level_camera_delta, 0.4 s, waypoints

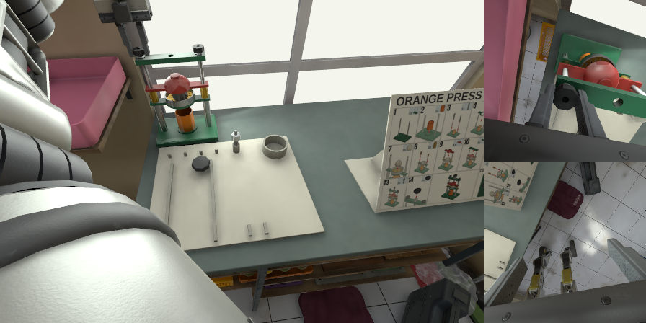R 466 133 131, 0 100 0, 75 0 -66, 110. L -274 247 619, 0 100 0, 98 0 18, 29. Base. Head 41 48. Camera 540, 0 74 67, 100 0 0

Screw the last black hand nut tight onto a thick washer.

R500500500 L500500500500496500510 B500500500
